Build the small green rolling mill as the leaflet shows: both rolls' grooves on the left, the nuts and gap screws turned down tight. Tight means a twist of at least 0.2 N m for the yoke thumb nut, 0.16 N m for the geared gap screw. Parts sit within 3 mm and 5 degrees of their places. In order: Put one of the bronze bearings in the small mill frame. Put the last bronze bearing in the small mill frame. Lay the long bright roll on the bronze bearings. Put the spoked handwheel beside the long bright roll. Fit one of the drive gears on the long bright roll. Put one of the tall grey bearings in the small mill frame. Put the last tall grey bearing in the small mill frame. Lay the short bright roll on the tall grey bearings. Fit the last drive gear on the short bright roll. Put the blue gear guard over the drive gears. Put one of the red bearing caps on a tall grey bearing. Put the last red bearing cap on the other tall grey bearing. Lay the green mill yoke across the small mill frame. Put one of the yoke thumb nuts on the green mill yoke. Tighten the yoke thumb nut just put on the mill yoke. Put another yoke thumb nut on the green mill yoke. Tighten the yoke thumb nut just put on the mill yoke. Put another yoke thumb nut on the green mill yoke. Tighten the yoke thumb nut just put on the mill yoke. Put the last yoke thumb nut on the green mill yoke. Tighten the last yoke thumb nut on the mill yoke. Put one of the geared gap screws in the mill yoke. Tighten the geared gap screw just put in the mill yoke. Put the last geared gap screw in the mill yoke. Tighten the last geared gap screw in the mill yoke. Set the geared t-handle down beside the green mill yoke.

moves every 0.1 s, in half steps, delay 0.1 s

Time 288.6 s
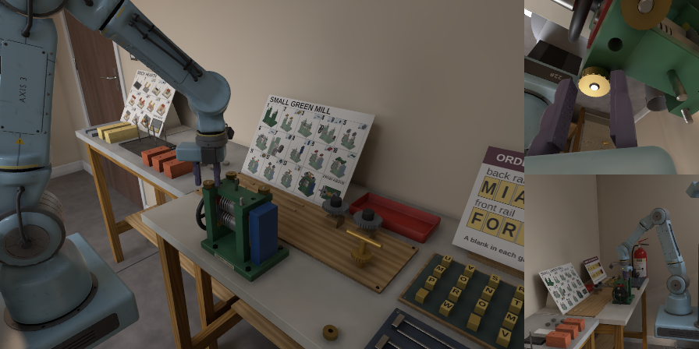C526 R472591423498600500599502512032e415490392

R496500514502396499500e507500492
R493500511502396499500e504500489
R490500510500398500500
R488500510500396500500
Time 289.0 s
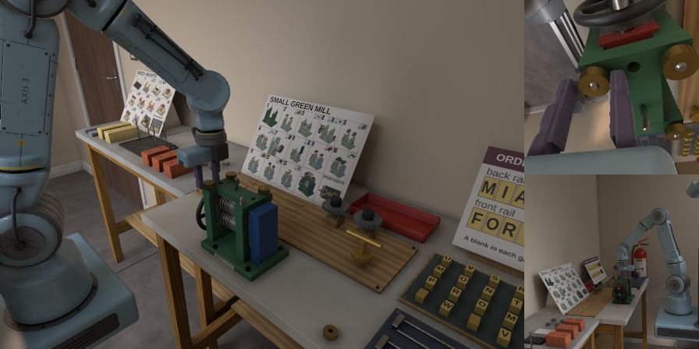C526 R471591425498600500561501579032e416490391

R487500506502394499500
R486500501502396499500
R486500501500396500500
R488500497500398500500
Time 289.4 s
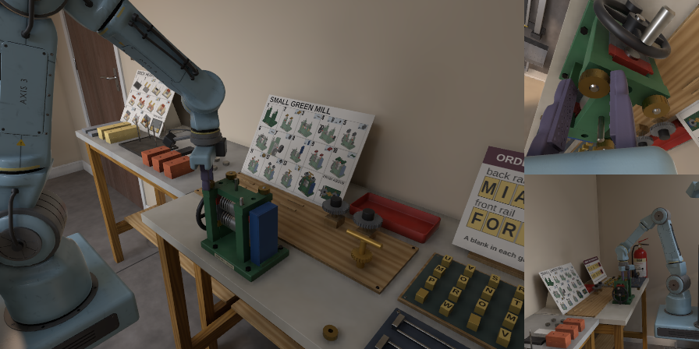C526 R468591426498600500485500599032e415490389

R488500494502400499500
R488500492502400499500
R491500492500404497500
R492500491500406497500
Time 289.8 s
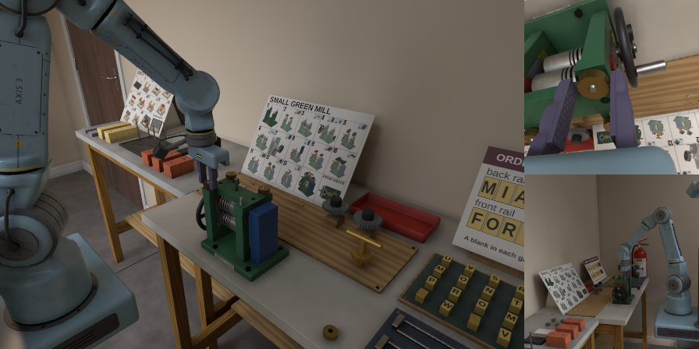C526 R465592425499600500422499562032e413489387

R493500488500404500500
R497500487500404500500
R500500487500404500500
R500498487500406500500
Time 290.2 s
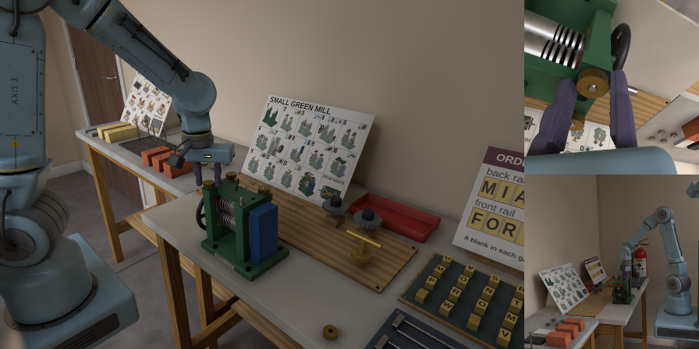C526 R464592422499600500400499494032e412489386

R503500488502406499500
R506500488502406499500
R508500491500404500500e510500487
R509500492500406500500
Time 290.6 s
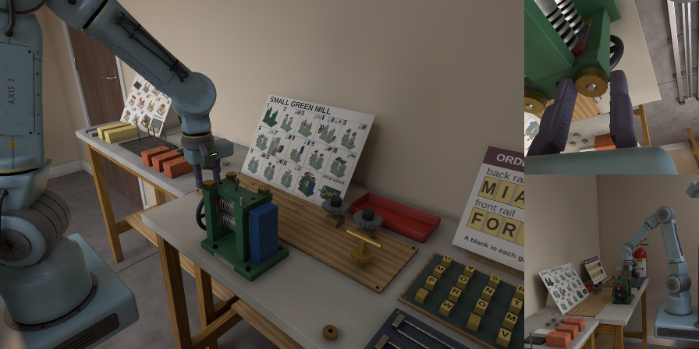C526 R465591420499600500430499429032e413489384

R512500493500406500500
R512500498500402500500
R513500500501404502486
R510502502501432502500
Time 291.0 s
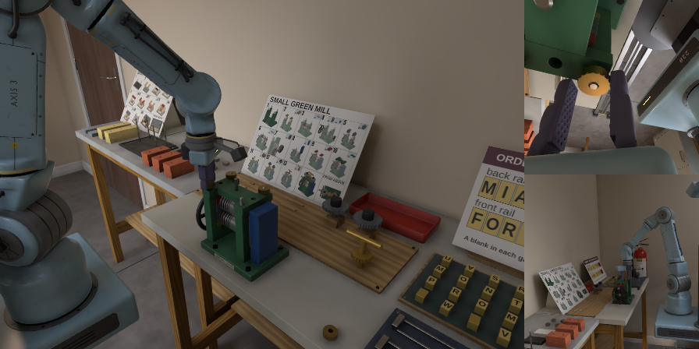C526 R468591419499600500495500400032e416489382

R504500505502472499500
R500500503500494500500
hold
hold
